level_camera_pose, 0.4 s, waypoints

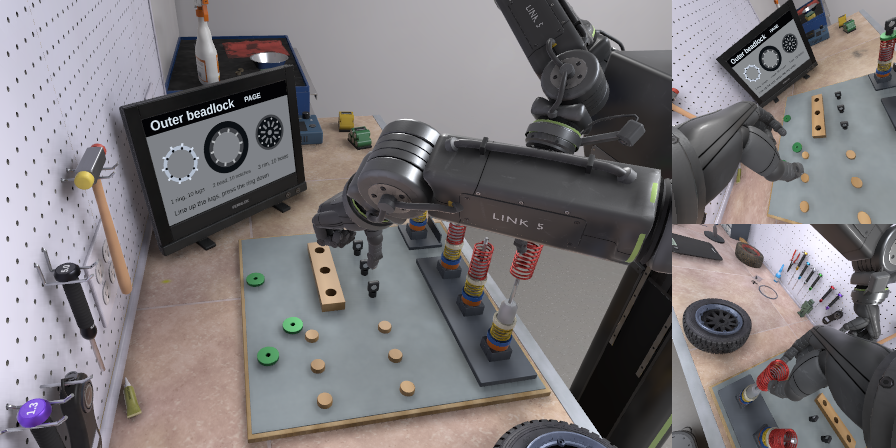R 261 365 505, 11 99 -13, -75 0 -66, 15, tips 12 19 104, 13 57 105, 5 37 54, -8 35 48, -18 35 44. L 37 379 494, 13 98 12, 66 0 -76, 29, tips 13 -11 104, 12 -67 105, 5 -37 62, -8 -33 55, -18 -33 50. Base. Camera 601, 2 57 82, 100 -3 0
R565591376511599487425500434015t500500500i500500500m500500500r500500500l500500500 L509595374513598512566500424029t500500500i500500500m500500500r500500500l500500500 B500500500

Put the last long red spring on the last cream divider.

R565598376512598487425500434000t501508498i501493498l501499501 L509595373514598512564500424029m501500500l500500499
